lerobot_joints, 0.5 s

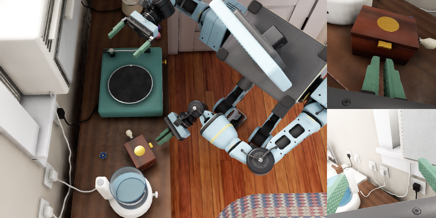R joints 54 90 27 134 57 -57 -131, 515 -381 426, 100 5 -7, 5 -100 7, 110. L joints 114 -2 -91 94 14 -83 -95, 591 -148 60, 84 -23 -49, -27 -96 0, 9. Torso joints 191. Camera 931 252 1406, -30 -33 -90, -70 72 -2
{"right_j1.pos": 53.7, "right_j2.pos": 90.4, "right_j3.pos": 27.4, "right_j4.pos": 134.3, "right_j5.pos": 57.4, "right_j6.pos": -57.4, "right_j7.pos": -130.8, "right_grip.pos": 100, "left_j1.pos": 113.6, "left_j2.pos": -2.3, "left_j3.pos": -91.2, "left_j4.pos": 94.1, "left_j5.pos": 13.8, "left_j6.pos": -82.5, "left_j7.pos": -95.1, "left_grip.pos": 8, "t1.pos": 191.0}

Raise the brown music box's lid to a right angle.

{"right_j1.pos": 53.7, "right_j2.pos": 90.4, "right_j3.pos": 27.4, "right_j4.pos": 134.3, "right_j5.pos": 57.5, "right_j6.pos": -57.4, "right_j7.pos": -130.8, "right_grip.pos": 100, "left_j1.pos": 112.8, "left_j2.pos": -3.9, "left_j3.pos": -91.6, "left_j4.pos": 86.7, "left_j5.pos": 13.3, "left_j6.pos": -76.8, "left_j7.pos": -96.1, "left_grip.pos": 8, "t1.pos": 191.0}
